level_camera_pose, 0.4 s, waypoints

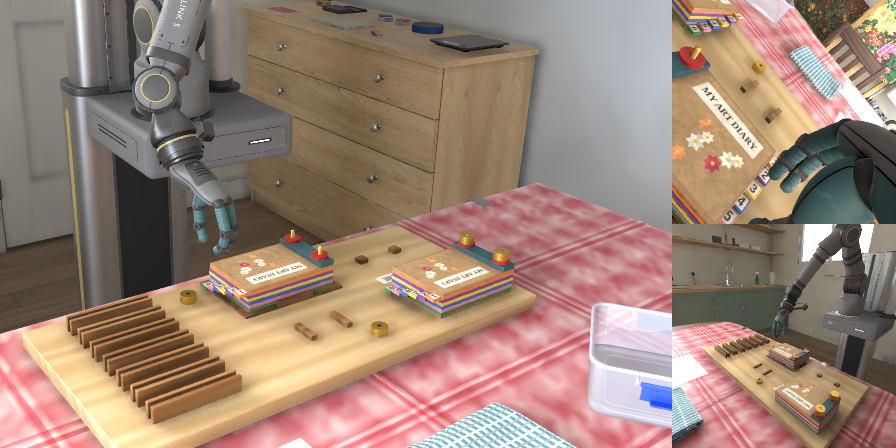R -152 493 1080, 0 100 0, 70 0 -72, 31, tips 13 17 104, 20 60 105, 5 61 105. Base. Camera 600, 2 39 92, 100 -4 0
R462623520500600500570500428031t500500500i500500500m500500500 B500500500

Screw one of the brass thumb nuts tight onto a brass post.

R453631513500600500574500433034t500498500i500502500m500502501
